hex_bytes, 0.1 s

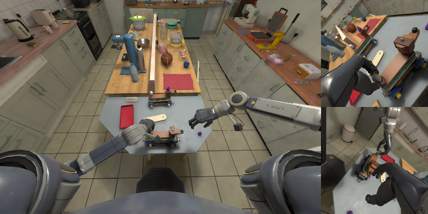R 217 556 263, -1 100 0, -100 -1 -1, 57, tips 15 11 125, 24 82 125, 7 83 125, -10 40 66, -22 39 59. L -64 630 263, 1 100 -1, -31 0 -95, 17, tips 15 -30 124, 24 -61 125, 6 -61 125, -10 -42 56, -22 -42 50. Base. Head 0 54. Camera 788, 0 81 58, 100 0 0

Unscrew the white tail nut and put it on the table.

8017FA80180080080067C8008008008008008008008008008008008008008008007F97FE7FD8098025F3FB1800800800800800800800800800800800800800800800800800800800800
